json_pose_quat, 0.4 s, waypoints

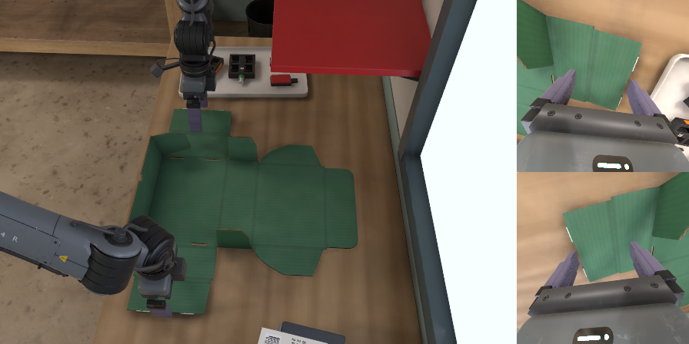R 321 -287 37, -2 16 -99, -11 98 16, 94. L 269 174 37, 2 -15 -99, -11 98 -15, 94. Base. Camera 568 -713 937, -11 63 -77, 99 17 0
{"right": {"position": [0.321, -0.287, 0.037], "rotation": [0.003, 0.054, -0.995, -0.081], "gripper": 0.094}, "left": {"position": [0.269, 0.174, 0.037], "rotation": [0.004, -0.057, 0.995, -0.077], "gripper": 0.094}, "base": [0.000, 0.000, 0.000]}

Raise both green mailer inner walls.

{"right": {"position": [0.321, -0.273, 0.044], "rotation": [0.006, 0.054, -0.992, -0.115]}, "left": {"position": [0.272, 0.160, 0.044], "rotation": [0.006, -0.057, 0.992, -0.112]}}
